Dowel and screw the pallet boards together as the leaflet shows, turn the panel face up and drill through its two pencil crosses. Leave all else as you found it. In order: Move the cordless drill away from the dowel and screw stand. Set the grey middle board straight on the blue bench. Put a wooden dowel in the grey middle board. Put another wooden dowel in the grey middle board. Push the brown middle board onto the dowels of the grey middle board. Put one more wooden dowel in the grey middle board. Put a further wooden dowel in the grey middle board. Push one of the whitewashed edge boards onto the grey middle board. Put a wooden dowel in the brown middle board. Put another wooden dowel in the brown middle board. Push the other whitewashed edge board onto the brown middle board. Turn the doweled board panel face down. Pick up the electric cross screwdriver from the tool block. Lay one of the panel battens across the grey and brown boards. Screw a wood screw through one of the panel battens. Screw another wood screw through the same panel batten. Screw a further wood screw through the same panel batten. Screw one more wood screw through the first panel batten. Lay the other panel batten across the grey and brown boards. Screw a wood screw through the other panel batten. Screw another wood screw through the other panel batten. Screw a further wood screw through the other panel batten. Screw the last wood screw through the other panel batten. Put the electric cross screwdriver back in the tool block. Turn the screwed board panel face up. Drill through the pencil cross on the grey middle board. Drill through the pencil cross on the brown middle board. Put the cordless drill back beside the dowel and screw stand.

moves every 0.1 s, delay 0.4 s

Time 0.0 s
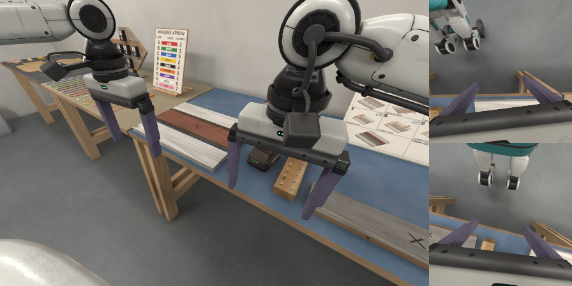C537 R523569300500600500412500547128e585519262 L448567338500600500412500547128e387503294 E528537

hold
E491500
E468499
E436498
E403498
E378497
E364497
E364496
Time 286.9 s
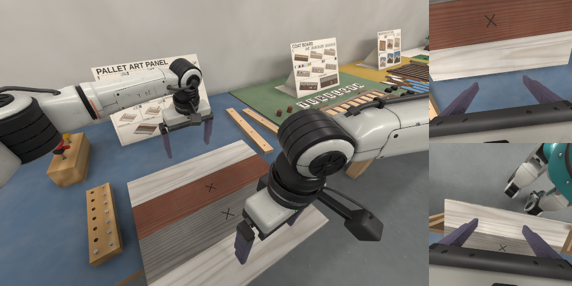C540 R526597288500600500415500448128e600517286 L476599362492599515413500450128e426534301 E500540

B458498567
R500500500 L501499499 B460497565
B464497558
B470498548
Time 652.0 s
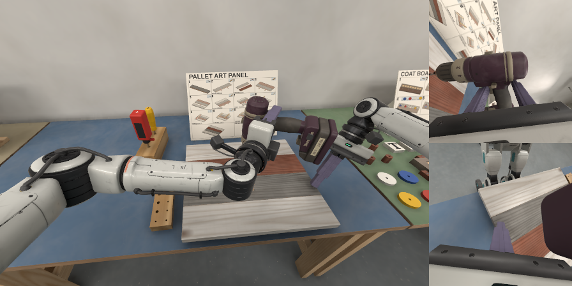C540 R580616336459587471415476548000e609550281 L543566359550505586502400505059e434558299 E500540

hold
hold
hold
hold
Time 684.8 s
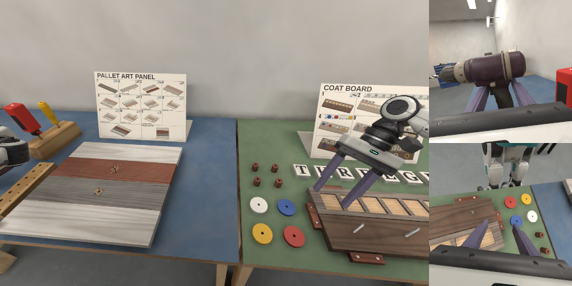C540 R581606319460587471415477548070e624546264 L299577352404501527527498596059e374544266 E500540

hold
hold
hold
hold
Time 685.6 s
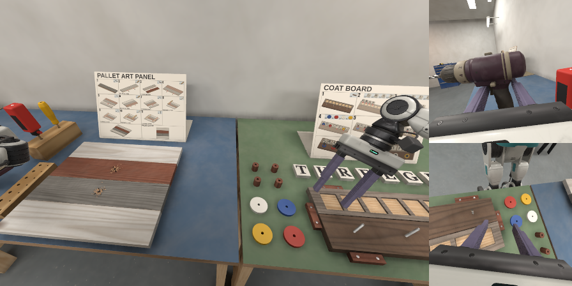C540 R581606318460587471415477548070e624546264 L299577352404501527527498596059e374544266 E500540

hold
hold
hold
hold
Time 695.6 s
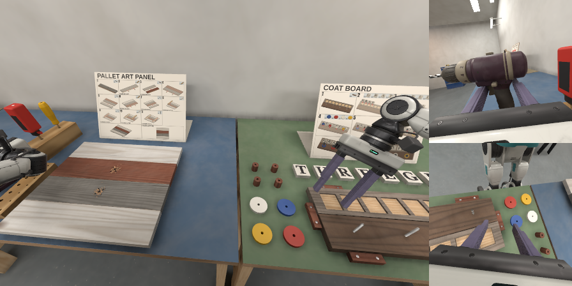C540 R580607319460587471416477548070e624546265 L299589352403498522522501597065e381553274 E500540

hold
hold
hold
hold
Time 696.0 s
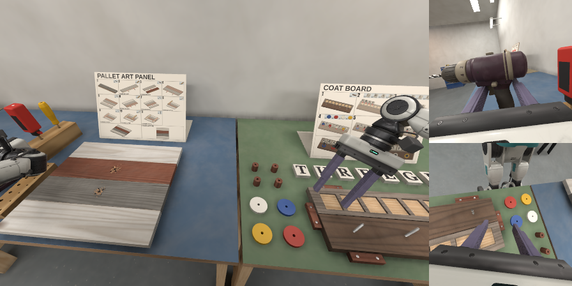C540 R580607319460587471416477548070e624546265 L299589352403498522522501597065e381553274 E500540

hold
hold
hold
hold
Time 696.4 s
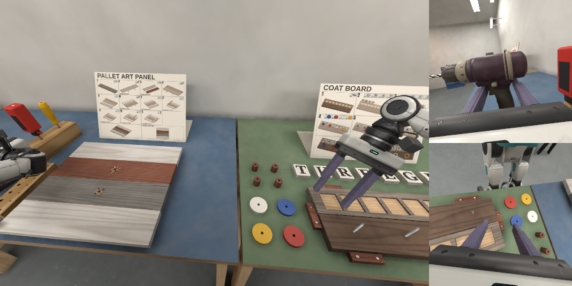C540 R580607319460587471416477548070e624546265 L299589352403498522522501597065e381553274 E500540

hold
hold
hold
hold
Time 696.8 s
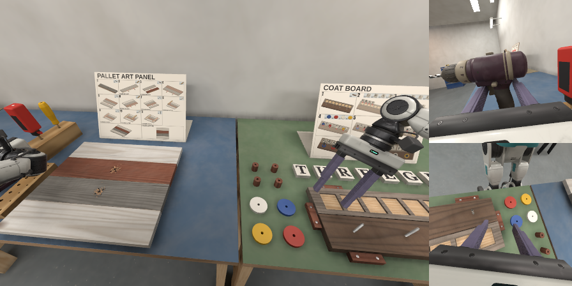C540 R580607319460587471416477548070e624546265 L299589352403498522522501597065e381553274 E500540

hold
hold
hold
hold
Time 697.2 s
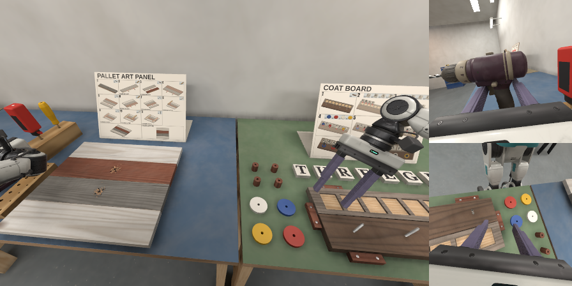C540 R580607319460587471416477548070e624546265 L299589352403498522522501597065e381553274 E500540

hold
hold
hold
hold
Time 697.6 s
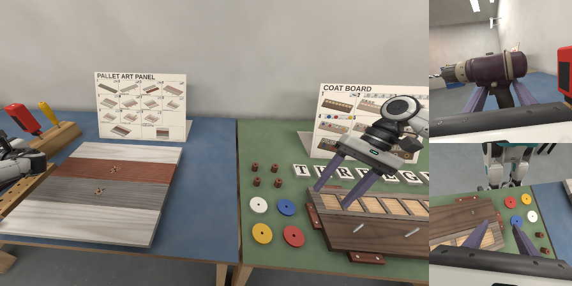C540 R580607319460587471416477548070e624546265 L299589352403498522522501597065e381553274 E500540

hold
hold
hold
hold
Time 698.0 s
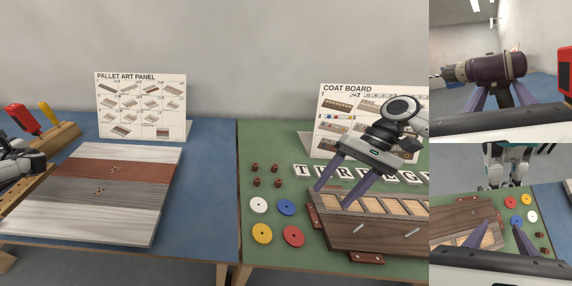C540 R580607319460587471416477548070e624546265 L299589352403498522522501597065e381553274 E500540

hold
hold
hold
hold
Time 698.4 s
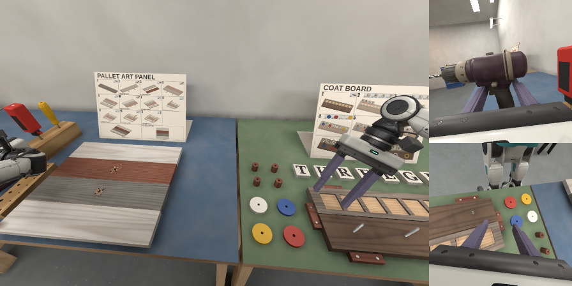C540 R580607319460587471416477548070e624546265 L299589352403498522522501597065e381553274 E500540

hold
hold
hold
hold
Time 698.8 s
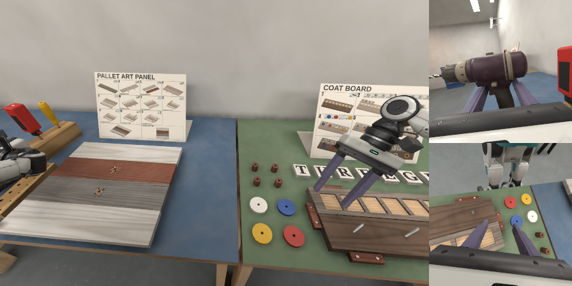C540 R580607319460587471416477548070e624546265 L299589352403498522522501597065e381553274 E500540

hold
hold
hold
hold
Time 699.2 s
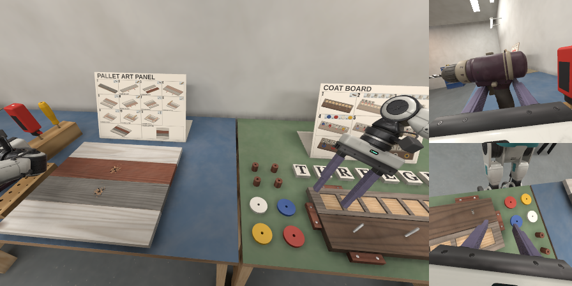C540 R580607319460587471416477548070e624546265 L299589352403498522522501597065e381553274 E500540

hold
hold
hold
hold
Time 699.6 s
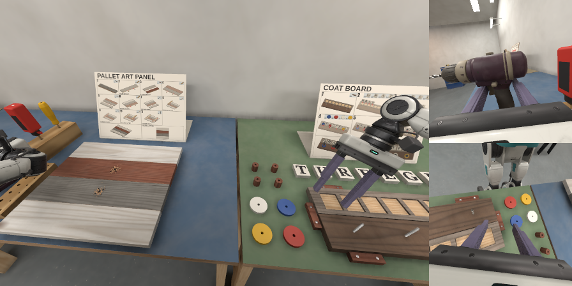C540 R580607319460587471416477548070e624546265 L299589352403498522522501597065e381553274 E500540

hold
hold
hold
hold
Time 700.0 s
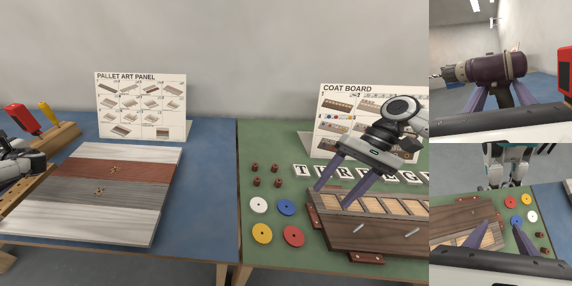C540 R580607319460587471416477548070e624546265 L299589352403498522522501597065e381553274 E500540

hold
hold
hold
hold
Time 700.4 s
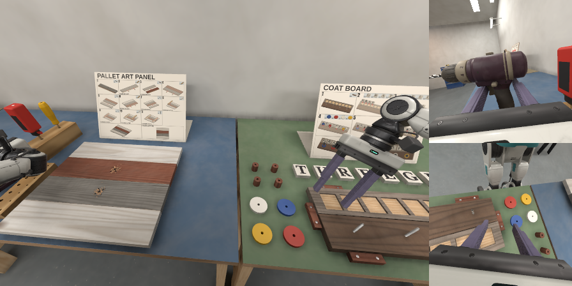C540 R580607319460587471416477548070e624546265 L299589352403498522522501597065e381553274 E500540

hold
hold
hold
hold
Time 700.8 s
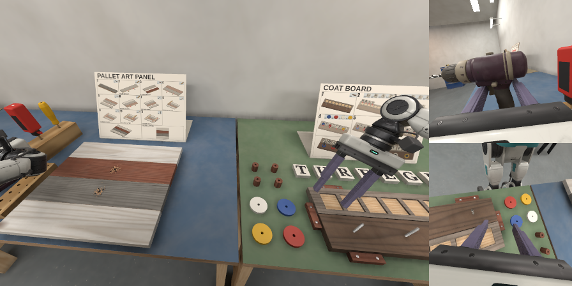C540 R580607319460587471416477548070e624546265 L299589352403498522522501597065e381553274 E500540

hold
hold
hold
hold
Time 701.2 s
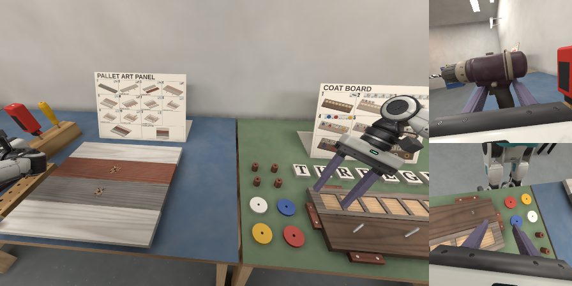C540 R580607319460587471416477548070e624546265 L299589352403498522522501597065e381553274 E500540

hold
hold
hold
hold
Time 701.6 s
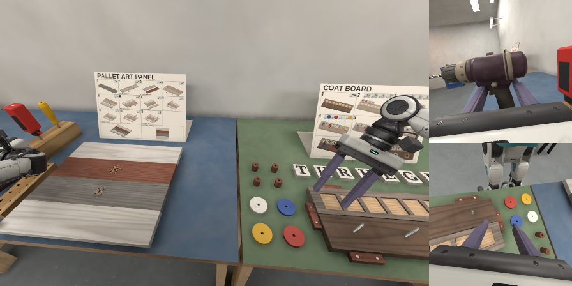C540 R580607319460587471416477548070e624546265 L299589352403498522522501597065e381553274 E500540

hold
hold
hold
hold
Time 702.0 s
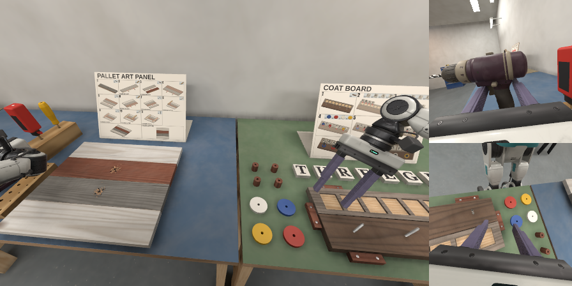C540 R580607319460587471416477548070e624546265 L299589352403498522522501597065e381553274 E500540

hold
hold
hold
hold
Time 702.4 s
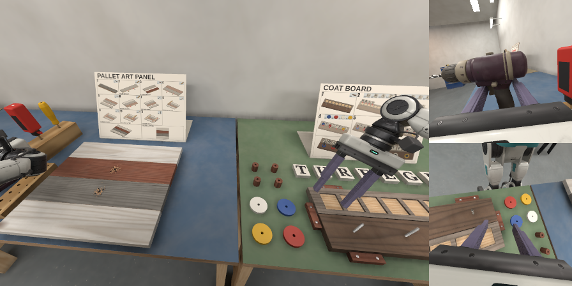C540 R580607319460587471416477548070e624546265 L299589352403498522522501597065e381553274 E500540

hold
hold
hold
hold
